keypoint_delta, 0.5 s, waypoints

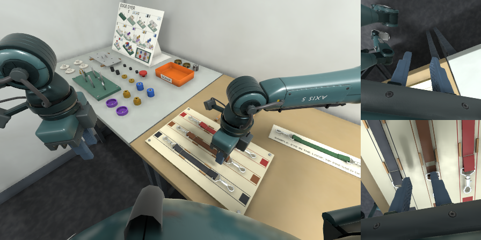R 124 388 240, 0 100 0, 67 0 74, 32. L -216 306 210, 0 100 0, -19 0 98, 32. Base. Camera 447, 0 71 70, 100 0 0

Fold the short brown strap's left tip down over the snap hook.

R487527512500500501500500501 L500500500500500500500500500 B500500500
